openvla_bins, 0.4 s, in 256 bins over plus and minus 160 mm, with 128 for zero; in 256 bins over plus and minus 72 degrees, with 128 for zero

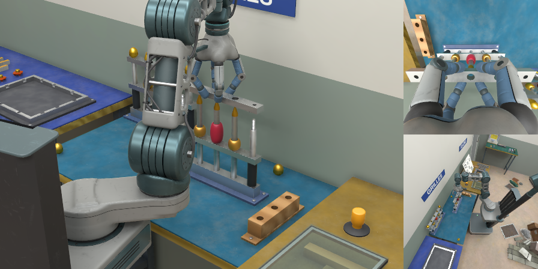R 39 -109 1622, 1 89 45, -7 -45 89, 38, tips 0 -29 156, 30 0 156, 0 28 157, -28 0 157. Base. Camera 1709, -1 -89 -45

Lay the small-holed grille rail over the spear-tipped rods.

128 141 135 128 128 128 38 128 128 128 128 129 128 128 128 128 128 129 128 128 128 128
